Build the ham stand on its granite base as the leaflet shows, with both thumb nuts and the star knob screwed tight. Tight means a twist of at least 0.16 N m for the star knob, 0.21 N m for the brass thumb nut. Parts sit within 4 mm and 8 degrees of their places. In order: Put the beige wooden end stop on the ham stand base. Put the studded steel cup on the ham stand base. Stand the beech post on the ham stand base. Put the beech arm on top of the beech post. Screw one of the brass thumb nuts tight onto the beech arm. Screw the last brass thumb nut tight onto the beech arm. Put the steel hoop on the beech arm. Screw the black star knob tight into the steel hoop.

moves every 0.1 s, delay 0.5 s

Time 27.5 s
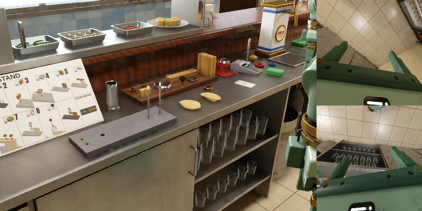C525 R642596546501600500451500413110e709516555 L560590347500600499472499404110e595555408

hold
B501500499
B502500496
R500500500 L500500500 B503500493
B505501489
B508501485
B510501482
B511501479
B513500475
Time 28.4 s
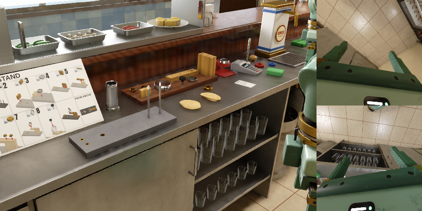C525 R643596546501600500450500413110e710515555 L558590348500600500471499404110e594555409

B514500472
B516501468
B518501465
B519501463
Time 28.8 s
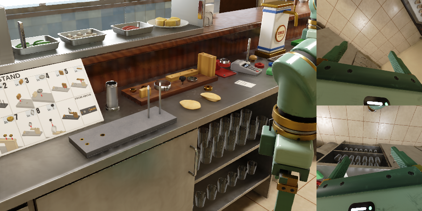C525 R644596549501600500446500416110e711516555 L550590355500600499466499406110e590555414

B521501460
B522501457
B523501455
B524501453
